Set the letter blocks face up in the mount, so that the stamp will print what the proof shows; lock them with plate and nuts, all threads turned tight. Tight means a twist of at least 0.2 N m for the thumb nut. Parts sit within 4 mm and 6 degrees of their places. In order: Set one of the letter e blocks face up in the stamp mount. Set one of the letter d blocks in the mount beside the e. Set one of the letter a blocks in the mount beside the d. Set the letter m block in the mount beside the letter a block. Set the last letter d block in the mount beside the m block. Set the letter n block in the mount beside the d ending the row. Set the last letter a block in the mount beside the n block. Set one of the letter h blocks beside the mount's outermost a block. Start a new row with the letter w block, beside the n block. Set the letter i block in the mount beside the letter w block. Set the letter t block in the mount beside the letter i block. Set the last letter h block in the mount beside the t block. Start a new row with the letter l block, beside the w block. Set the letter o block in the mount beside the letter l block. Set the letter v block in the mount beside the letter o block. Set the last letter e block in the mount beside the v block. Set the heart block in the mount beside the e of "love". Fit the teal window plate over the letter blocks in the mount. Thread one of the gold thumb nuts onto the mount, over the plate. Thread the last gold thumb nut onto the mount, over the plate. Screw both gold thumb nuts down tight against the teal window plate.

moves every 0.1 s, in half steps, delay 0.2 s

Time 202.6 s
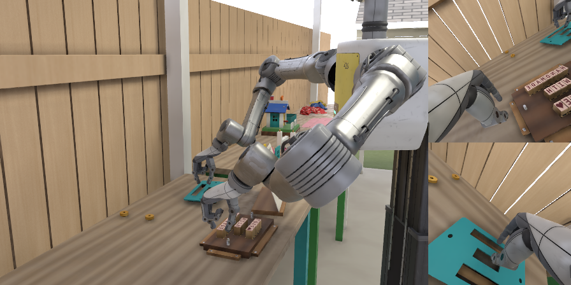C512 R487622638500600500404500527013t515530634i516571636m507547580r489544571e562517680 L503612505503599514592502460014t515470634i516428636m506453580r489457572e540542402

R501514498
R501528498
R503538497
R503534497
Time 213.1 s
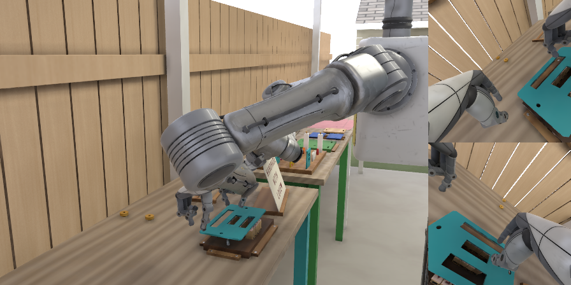C512 R515613554500600501409500541015t515529634i516573635m507547579r489544571e560539624 L489612508504600508580501441015t515471634i517427635m506453580r489456572e496536403

R550538573507500498500e561500543 L532530506504480498500
R531536546 L511512502
R516524522503500500500
R506512508
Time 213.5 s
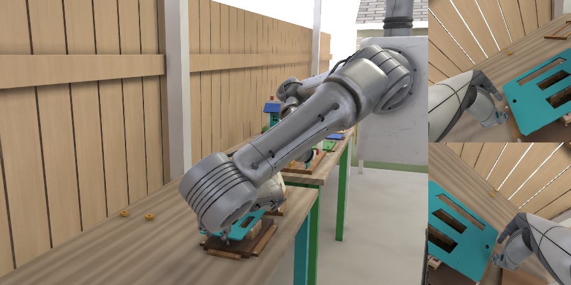C512 R527619572501600507409498540015t515529634i516573635m506547580r489543571e576537637 L500621511504599514592502461015t515471634i517427635m506453580r489456572e501556408

hold
hold
hold
hold
R501498498
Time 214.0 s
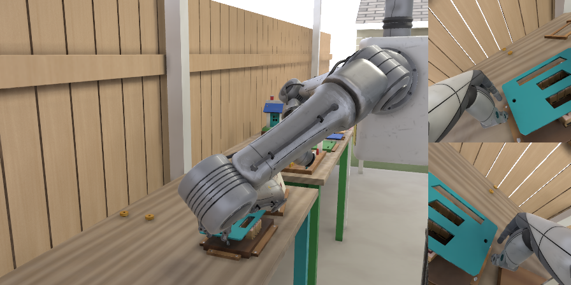C512 R528621574501600508409498541015t515529634i516573635m506547580r489543571e577538637 L500621510504599514592502460015t515471634i517427635m506453580r489456572e501556408

R500498497 L501500498
hold
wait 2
R500504494495500503500 L503504503
R498510490490500505500 L506510508498500499500
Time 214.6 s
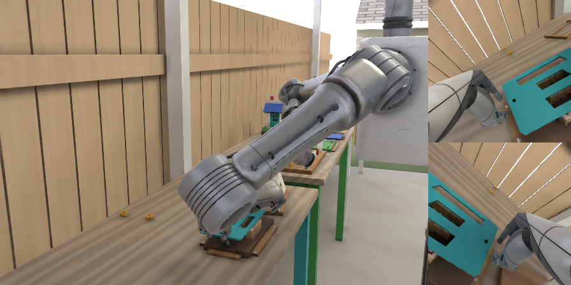C512 R527621573501600508409498541015t515529634i516573635m506547580r489543571e577538637 L500621510504599514592502460015t515471634i517427635m506453580r489456572e501556408

R501508490489500506500 L506508511
R499502492489502506500 L505502510
R499500492 L505500507
R498498493 L505498507
